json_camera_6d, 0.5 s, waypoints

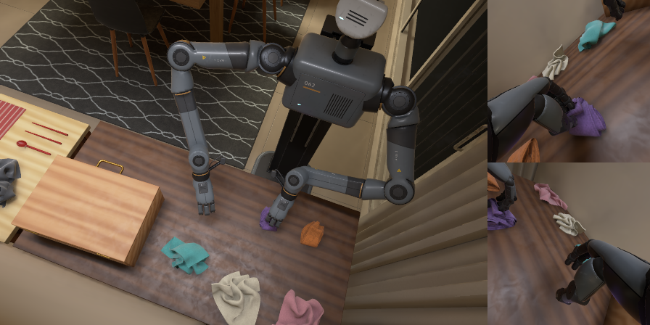R -142 160 1220, -8 47 88, 17 88 -45, 52, tips 17 13 124, 27 81 125, 6 81 125, -16 81 121. L 119 224 1266, -10 48 87, 46 -75 47, 14, tips 17 -32 123, 25 -62 124, 6 -63 124, -14 -61 121. Base. Camera 2074, 8 -45 -89
{"right": {"position": [-0.142, 0.160, 1.220], "rotation": [0.982, -0.118, 0.148, 0.173, 0.875, -0.451], "gripper": 0.052, "thumb": [0.017, 0.013, 0.124], "index": [0.027, 0.081, 0.125], "middle": [0.006, 0.081, 0.125], "ring": [-0.016, 0.081, 0.121]}, "left": {"position": [0.119, 0.224, 1.266], "rotation": [-0.884, -0.444, 0.144, 0.456, -0.754, 0.473], "gripper": 0.014, "thumb": [0.017, -0.032, 0.123], "index": [0.025, -0.062, 0.124], "middle": [0.006, -0.063, 0.124], "ring": [-0.014, -0.061, 0.121]}, "base": [0.000, 0.000, 0.000]}

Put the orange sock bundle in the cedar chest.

{"right": {"position": [-0.142, 0.160, 1.220], "rotation": [0.982, -0.119, 0.148, 0.174, 0.875, -0.451], "gripper": 0.052, "thumb": [0.017, 0.013, 0.124], "index": [0.027, 0.081, 0.125], "middle": [0.006, 0.081, 0.125], "ring": [-0.016, 0.081, 0.121]}, "left": {"position": [0.123, 0.210, 1.248], "rotation": [-0.884, -0.444, 0.145, 0.457, -0.758, 0.465], "gripper": 0.033, "thumb": [0.017, -0.022, 0.124], "index": [0.026, -0.071, 0.124], "middle": [0.006, -0.071, 0.124], "ring": [-0.015, -0.072, 0.121]}, "base": [0.000, 0.000, 0.001]}
